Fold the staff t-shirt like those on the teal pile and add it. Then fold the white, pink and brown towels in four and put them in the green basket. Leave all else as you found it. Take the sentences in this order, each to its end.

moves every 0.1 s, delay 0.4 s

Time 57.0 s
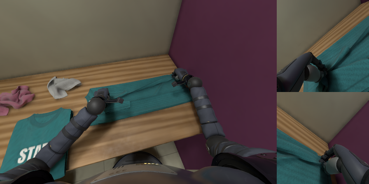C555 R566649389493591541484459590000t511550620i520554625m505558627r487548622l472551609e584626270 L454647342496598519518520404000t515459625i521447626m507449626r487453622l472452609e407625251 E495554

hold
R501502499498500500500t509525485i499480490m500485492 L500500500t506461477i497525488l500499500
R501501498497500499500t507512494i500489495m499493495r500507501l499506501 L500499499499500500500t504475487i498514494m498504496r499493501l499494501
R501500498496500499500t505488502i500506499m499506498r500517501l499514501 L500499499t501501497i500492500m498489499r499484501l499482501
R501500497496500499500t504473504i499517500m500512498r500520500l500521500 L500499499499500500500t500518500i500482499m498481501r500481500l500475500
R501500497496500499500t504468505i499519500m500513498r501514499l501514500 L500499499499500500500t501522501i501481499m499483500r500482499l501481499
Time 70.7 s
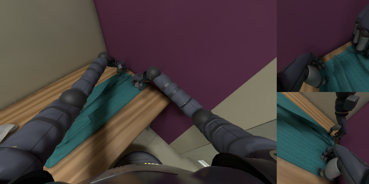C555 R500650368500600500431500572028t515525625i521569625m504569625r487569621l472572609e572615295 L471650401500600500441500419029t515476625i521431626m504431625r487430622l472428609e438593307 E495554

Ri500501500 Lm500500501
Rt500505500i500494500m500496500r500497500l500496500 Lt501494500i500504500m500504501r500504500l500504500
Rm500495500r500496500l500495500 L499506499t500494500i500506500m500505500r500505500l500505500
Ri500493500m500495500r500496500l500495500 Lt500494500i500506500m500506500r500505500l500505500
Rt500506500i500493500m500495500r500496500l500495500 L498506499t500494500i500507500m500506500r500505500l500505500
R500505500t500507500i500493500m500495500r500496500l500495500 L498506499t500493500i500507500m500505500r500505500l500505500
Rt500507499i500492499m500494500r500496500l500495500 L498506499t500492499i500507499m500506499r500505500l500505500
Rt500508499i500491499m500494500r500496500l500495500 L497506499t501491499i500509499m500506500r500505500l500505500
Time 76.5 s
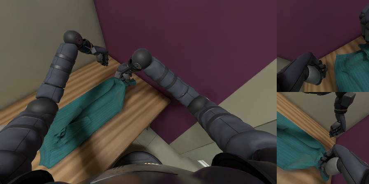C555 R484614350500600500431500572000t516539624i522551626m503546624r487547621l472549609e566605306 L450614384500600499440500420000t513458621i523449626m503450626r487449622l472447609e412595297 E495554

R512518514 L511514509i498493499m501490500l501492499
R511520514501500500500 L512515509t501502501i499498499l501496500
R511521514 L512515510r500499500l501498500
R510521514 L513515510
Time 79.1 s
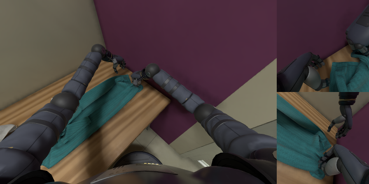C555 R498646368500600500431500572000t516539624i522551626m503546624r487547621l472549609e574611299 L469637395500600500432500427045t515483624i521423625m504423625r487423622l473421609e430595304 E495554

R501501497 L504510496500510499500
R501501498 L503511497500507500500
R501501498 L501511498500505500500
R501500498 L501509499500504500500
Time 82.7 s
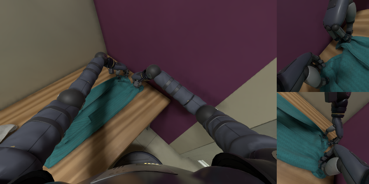C555 R499646367500600500431500572000t516539624i522551626m503546624r487547621l472549609e575612298 L473650392501600501412501453032t515478625i521430626m504432625r487433622l472429609e437593306 E495554

Lt500494500m500506500r500506500l500506500
Lt501494500m500506500r500506500l500506500
Lt501492499m500506500r500506499l500506500
Lt501497499m500506499r500506499l500506500
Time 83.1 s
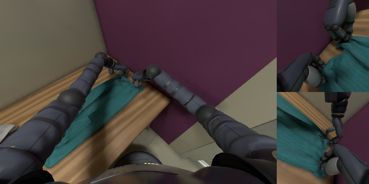C555 R499646367500600500431500572000t516539624i522551626m503546624r487547621l472549609e575612298 L473650392501600501412501453020t514473625i521436626m504439626r487441622l472436609e437593306 E495554

Lm500506499r500505500l500506500
Lm500506499l501506500
Lm500505500l501505500
Lt501487497i499505499m500502498r500495500l501497500
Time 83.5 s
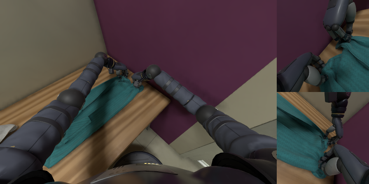C555 R499646367500600500431500572000t516539624i522551626m503546624r487547621l472549609e575612298 L473650392501600501412501453015t515470625i521435625m504446626r487449622l472443609e437593306 E495554

Lt503472490i499513496m501506496l500496500
Lt505460482i499520493m501509494r500496500
Lt505464481i499518493m501510494l500499500
L499506499m501512494r500501500l500501500
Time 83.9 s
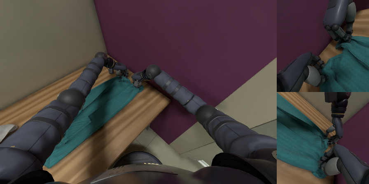C555 R499646367500600500431500572000t516539624i522551626m503546624r487547621l472549609e575612298 L473650392501600501412501453013t515471625i521435625m504450626r487453622l472450610e437593306 E495554

Lt505466481i499517493r500502500l500502500
hold
Lm502514493
L499507500t505466481
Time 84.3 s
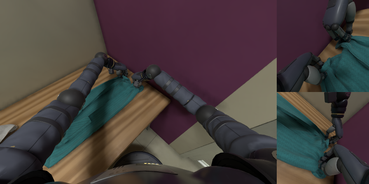C555 R499646367500600500431500572000t516539624i522551626m503546624r487547621l472549609e575612298 L473650392500600501412501453001t515461623i520441624m503449625r487448622l473446610e437593306 E495554

Li501517493r500501500l500501500
hold
hold
Lt505465481
Li498517493
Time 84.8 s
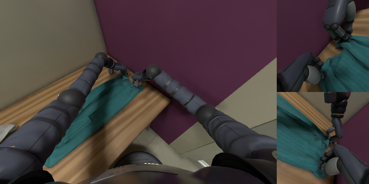C555 R499646367500600500431500572000t516539624i522551626m503546624r487547621l472549609e575612298 L473651392500600501412501453000t515461623i519442624m502449625r487450622l472448610e437593307 E495554

hold
L499506499
Li499518493
L499507499
hold
Lm503515494r500501500l500501500
Li502518492
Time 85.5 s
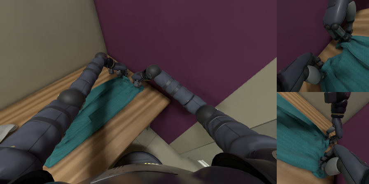C555 R499646367500600500431500572000t516539624i522551626m503546624r487547621l472549609e575612298 L473651392500600501412501453000t515460623i520442624m502449626r487451622l472449610e437593306 E495554

Lm503515493
Lt505464480
hold
L499507499i498518492
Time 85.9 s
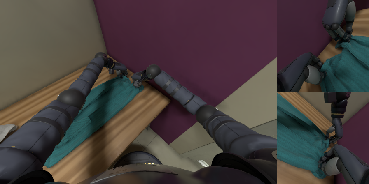C555 R499646367500600500431500572000t516539624i522551626m503546624r487547621l472549609e575612298 L473650392500600501412501453000t515461623i518442624m504449626r487451622l472449610e437593306 E495554

Lr500501500
Ll500501500
hold
hold
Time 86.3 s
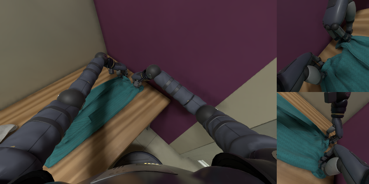C555 R499646367500600500431500572000t516539624i522551626m503546624r487547621l472549609e575612298 L473650392500600501412501453000t517461623i523442624m502450626r487452622l472450610e437593306 E495554

R499500500 L499504499
L498501498
R498498500 L497497498498499500500
R498497499 L497493498498497500500t504464480m504515492
R497495498 L496489499499496500500
R497495497 L495488499500495500500
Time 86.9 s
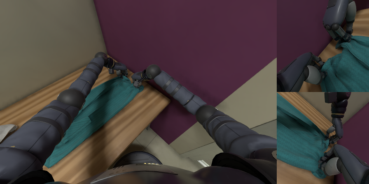C555 R499646366500600500431500572000t516539624i522551626m503546624r487547621l472549609e575612298 L473650392500600501412501453000t517461623i523442625m501449626r487452622l472451610e436593306 E495554

R497495496 L494488500500493500500
R497495496 L494490500500492500500
R497495497 L494491500500493500500
R497495498 L495492500500495500500
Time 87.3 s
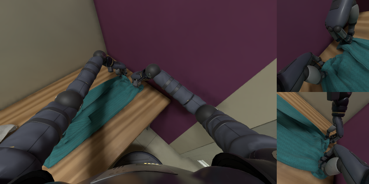C555 R498644366500600500431500572000t516539624i522551626m503546624r487547621l472549609e575611298 L471647391500600499414500449000t517460623i523442625m503449627r487452622l472451610e434594305 E495554

L497496500500497500500
hold
R500501499
hold
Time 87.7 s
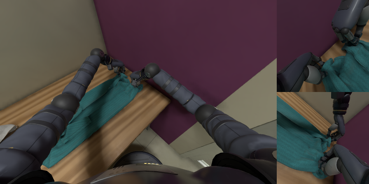C555 R497641364500600500431500572000t516539624i522551626m503546624r487547621l472549609e575611299 L469642391500600499420500440000t517460623i523442625m503449627r487452622l472451610e430597303 E495554

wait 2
R499496500 L497496498500498500500
R498490500 L493491496500496500500
R496485499 L489488494500495501500
R495483497499499500500 L487486493500494501500
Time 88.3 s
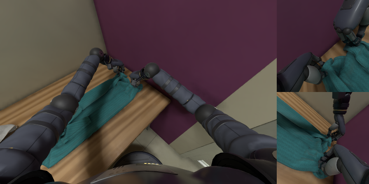C555 R497641364500600500431500572000t516539624i522551626m503546624r487547621l472549609e575611298 L468642391500600499421500439000t517460623i523442625m503449627r487452622l472451610e429597302 E495554

R495481495 L487483491500493500500
R494479494 L486482490500492500500
R492478492 L485481490500492500500
R490478490 L484480489500493500500
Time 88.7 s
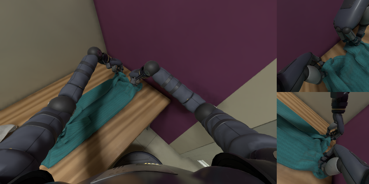C555 R496637364500600500431500572000t516539624i522551626m503546624r487547621l472549609e574610300 L466638390500600499424499435000t517460623i523442625m503449627r487452622l472451610e426598301 E495554

R489478489 L485480489500495500500
R487479487 L486481489500495500500
R487482486 L487483490500495500500
R487484486 L488485491499495500500
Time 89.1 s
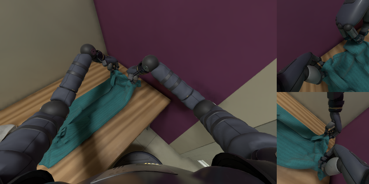C555 R492627361500600499430500572000t516539624i522551626m503546624r487547621l472549609e571607303 L459629385500600500433500426000t517460623i523442625m503449627r487452622l472451610e417601296 E495554

R488487488 L491488492499496500500
R490490490 L493491494500497500500
R495494494 L496495496
hold
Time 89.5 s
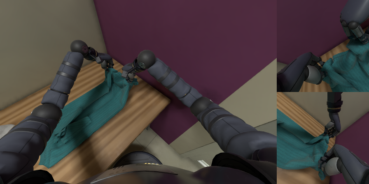C555 R488619356500600499430500572000t516539624i522551626m503546624r487547621l472549609e568606305 L454622381500600500438500422000t517460623i523442625m503449627r487452622l472451610e413601294 E495554

R500500500
hold
hold
R498498498 L498498498
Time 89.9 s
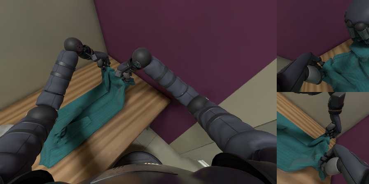C555 R484615352500600499430501572000t516539624i522551626m503546624r487547621l472549609e565605306 L450618378500600500441500419000t517460623i523442625m503449627r487452622l472451610e410601292 E495554

R494493494e499493506 L494494495
R490488490e500487511 L491490491
R488486487501501500500e496487510 L489487488
R486484485e493485511 L487485486
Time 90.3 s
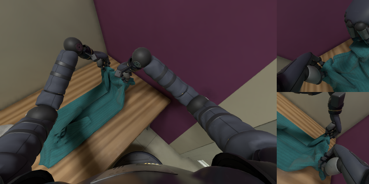C555 R484615352500600499430501572000t516539624i522551626m503546624r487547621l472549609e565605306 L450618378500600500441500419000t517460623i523442625m503449627r487452622l472451610e410601292 E495554

R483482483e491481513 L485483485
R481481481e489478514 L483483483
R480480479e487477514 L482482482
R480480478e486475514 L481482481
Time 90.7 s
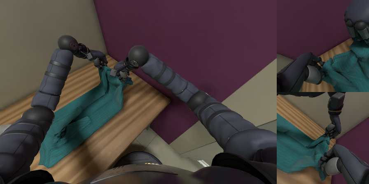C555 R479609347500600500431500572000t516539624i522551626m503546624r487547621l472549609e563599311 L446613374500600500441500419000t517460623i523442625m503449627r487452622l472451610e406600290 E495554

R479480478e482475512 L481483480
R479482479e483474511 L482484480
R479483479e483473510 L482484481
R481485480e483475508 L483486482
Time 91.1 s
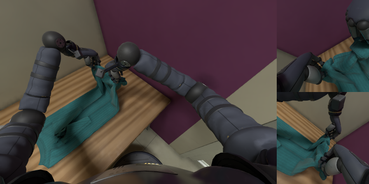C555 R471601339500600500431500572000t516539624i522551626m503546624r487547621l472549609e558589317 L439605367500600500441500419000t517460623i523442625m503449627r487452622l472451610e399598286 E495554

R483486482e484477506 L484488483
R485489484e485481504 L486490486
R488491487e488483503 L489492488
R492494491e492487502 L493495492
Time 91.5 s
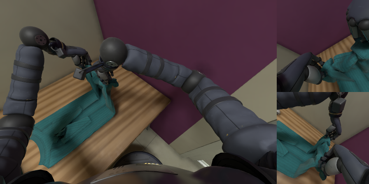C555 R462593330500600500431500572000t516539624i522551626m503546624r487547621l472549609e551578321 L431598359500600500441500419000t517460623i523442625m503449627r487452622l472451610e392597281 E495554

L497498497
hold
hold
Lt504464480
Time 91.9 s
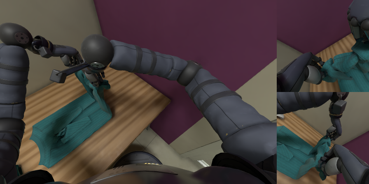C555 R456588324500600500431500572000t516539624i522551626m503546624r487547621l472549609e546571323 L425594353500600500441500419000t517460623i523442625m503449627r487452622l472451610e389595278 E495554

hold
hold
R500501500500501500500
Li496519492
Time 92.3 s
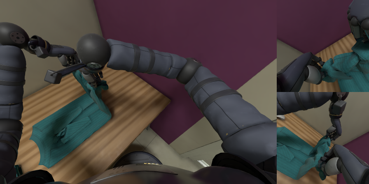C555 R455588323500600500431500572000t516539624i522551626m503546624r487547621l472549609e546571323 L425594353500600500441500419000t517460623i523442625m503449627r487452622l472451610e389595278 E495554

hold
R500500499
hold
hold
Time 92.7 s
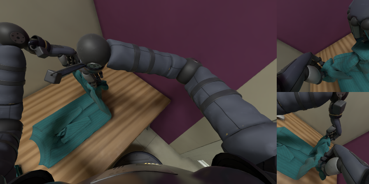C555 R455588323500600500431500573000t516539624i522551626m503546624r487547621l472549609e546571323 L425594353500600500441500419000t517460623i523442625m503449627r487452622l472451610e389595278 E495554

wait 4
R494500494 L495500493501500500500
R488500487501500499500e487490500 L489500486502500499500
R481501479e483478501 L482501480502500498500
R476502475501500499500e481469501 L478502477502500497500
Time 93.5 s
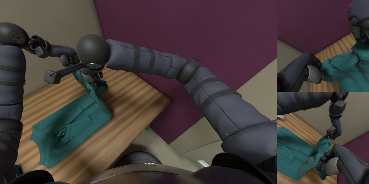C555 R455588323500600500431500573000t516539624i522551626m503546624r487547621l472549609e545571323 L425594353500600500441500419000t517458623i516441625m503449627r487452622l472451610e389595278 E495554

R475506474501500499500e476467498 L477505476503500497500
R477510475501500499500e477472496 L478509477503500497500
R480512478e477477494 L481511480502500498500
R484512483501500500500e482483494 L485511484501500498500e494505473
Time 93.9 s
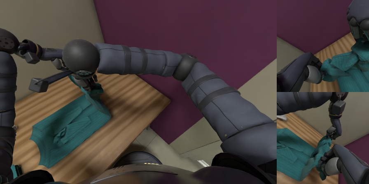C555 R449588317501600501431500573000t516539624i522551626m503546624r487547621l472549609e541566323 L419594347502600502441503419000t517458623i516441625m503449627r487452622l472451610e385596272 E495554

R491509490e489490496 L492508491501500499500
R497503497500500500500e497497499
Li504521491
hold
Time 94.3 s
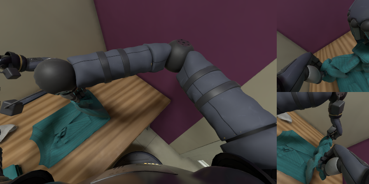C555 R439593306503600503431500573000t516539624i522551626m503546624r487547621l472549609e529552321 L410598337506600507441509420000t517458623i516441625m503449627r487452622l472451610e380600255 E495554

hold
hold
hold
hold
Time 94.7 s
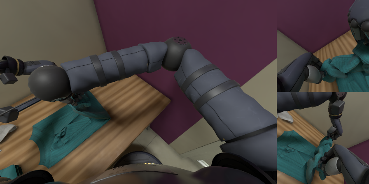C555 R438594305503600503431500573000t516539624i522551626m503546624r487547621l472549609e528552320 L409598336506600507441510420000t518458623i518441625m503449627r487452622l472451610e379600253 E495554

hold
hold
hold
R501500500 L501501501
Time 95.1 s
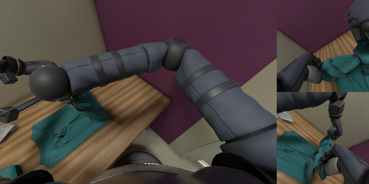C555 R438594305503600503431500573000t516539624i522551626m503546624r487547621l472549609e528552320 L409598336506600507441510420000t518458623i519441625m503449627r487452622l472451610e380600253 E495554

R502500501 B500500502
L502500501500501500500 B500500504
R501501501 L502500501 B500500506
R501501501500501500500 L502500501 B500500506
R503501502 L503501502 B500500507
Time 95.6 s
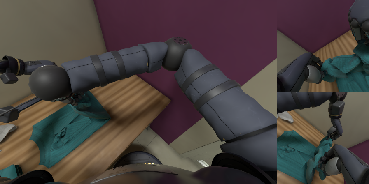C555 R439594306503600503431500573000t516539624i522551626m503546624r487547621l472549609e528552320 L410599337506600507441510420000t518458623i519441625m503449627r487452622l472451610e380600253 E495554

R504500502500501500500 L505501504500501500500 B500500509
R505500503500502500500 L506500505500502500500 B500500510
R505500503 L507500505 B500500511
R506500504500502500500 L508500505500502499500 B500500512
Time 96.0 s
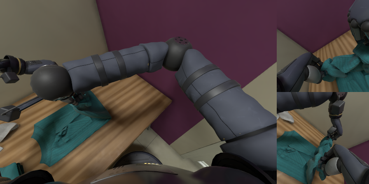C555 R439594306503600503432500573000t516539624i522551626m503546624r487547621l472549609e529552321 L411599337506600507440510420000t518458623i519441625m503449627r487452622l472451610e380600255 E495554

R506500504500502500500 L509500506500502500500 B500500514
R507501505500502500500 L510500507500502500500 B500500515
R508501505500503500500 L511501508500503500500 B500500515
R509500506500503500500 L512500509500503500500 B500500516
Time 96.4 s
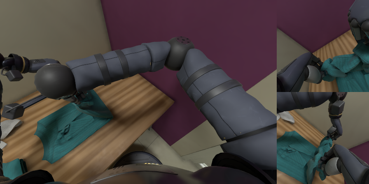C555 R441594307503600503433500575000t516539624i522551626m503546624r487547621l472549609e531552321 L413599339507600507439509421000t518458623i519441625m503449627r487452622l472451610e381600257 E495554

R510500506500503500500 L513500509500503500500 B500500517
R510500506500503500500 L514500509500503500500 B500500519
R511501506500503500500 L514500509500503500500 B500500519
R511501506500504500500 L515501509500503500500 B500500520
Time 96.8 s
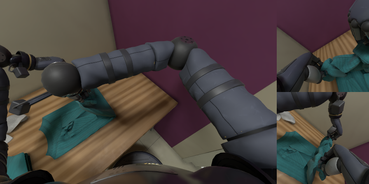C555 R445594310503600503437500577000t516539624i522551626m503546624r487547621l472549609e534552322 L418599343507600506435509424000t518458623i519441625m503449627r487452622l472451610e383600262 E495554

R512500507500504500500 L516501510500504500500 B500500521
R513500507500504500500 L518500510501504500500 B500500522
R513500507500504500500 L518500510501504500500 B500500522
R514500507500504499500 L519500510500504500500 B500500522
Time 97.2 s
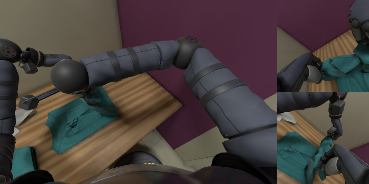C555 R449594313503600503441500581000t516539624i522551626m503546624r487547621l472549609e538552323 L424599347507600506432509427000t518458623i519441625m503449627r487452622l472451610e386600268 E495554

R515500507500504499500 L520500511500504500500 B500500523
R515501507500505500500 L521501511500504500500 B500500524
R515501506500505500500e512498502 L521500510500505500500 B500500524
R516500506500505500500e513497502 L521500509500505500500 B500500524
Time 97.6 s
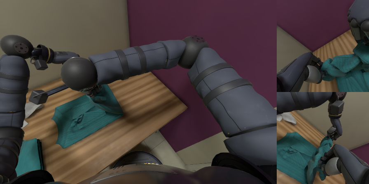C555 R455594316503600502446500584000t516539624i522551626m503546624r487547621l472549609e542553324 L432599351508600506427509432000t518458623i519441625m503449627r487452622l472451610e390600274 E495554

R516500506500504500500e513498502 L522500509500505499500 B500500525
R516501506500504500500 L523501510500504499500 B500500525
R517500507500505500500 L523500510501504500500 B500500525
R517500506500505500500 L524500509501505500500 B500500525
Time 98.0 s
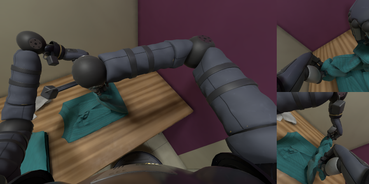C555 R461595319503600502452500588000t516539624i522551626m503546624r487547621l472549609e548553325 L441599356508600505423509437000t518458623i519441625m503449627r487452622l472451610e395600281 E495554

R517500506500505500500 L524500508500505500500 B500500526
R517500505500505500500 L524500508500505500500 B500500526
R518500505500505500500 L524500508500505500500 B500500525
R518501504500505499500 L525500508500505500500 B500500524
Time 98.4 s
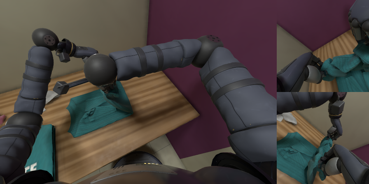C555 R469595321503600502458500591000t516539624i522551626m503546624r487547621l472549609e554553325 L451599360509600505419510443000t518458623i519441625m503449627r487452622l472451610e401599287 E495554

R518501504500505499500 L526500507500505500500 B500500524
R518500504500505500500 L525500506501505500500 B500500525
R517500504500505500500e515498499 L523500506501504500500e508499506 B500500525
R517500503500505500500e514497499 L523500505500504500500e517499511 B500500524
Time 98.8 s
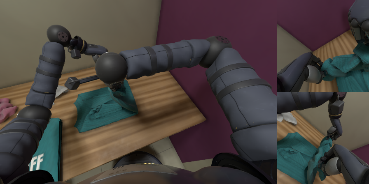C555 R476595324504600502465500594000t516539624i522551626m503546624r487547621l472549609e560554325 L461599363509600504414509449000t518458623i519441625m503449627r487452622l472451610e408598293 E495554

R517500503500505500500 L524501505500505500500 B500500523
R518500503500505500500 L525500504500505500500 B500500522
R518501502500504500500 L524500504500505500500 B500500522
R516501501500504500500 L523500503500504500500 B500500521
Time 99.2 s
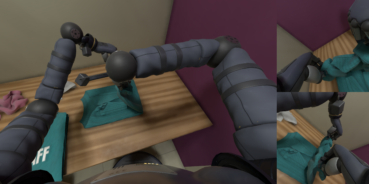C555 R484594325504600502472500596000t516539624i522551626m503546624r487547621l472549609e566553325 L472599366509600503411510455000t518458623i519441625m503449627r487452622l472451610e414596298 E495554

R515500501500504500500 L522500503500504500500 B500500520
R515500501499504500500 L521501502500504500500 B500500519
R515501501499504500500 L520501502500504500500 B500500519
R514501501500504499500 L520500502500504500500 B500500518
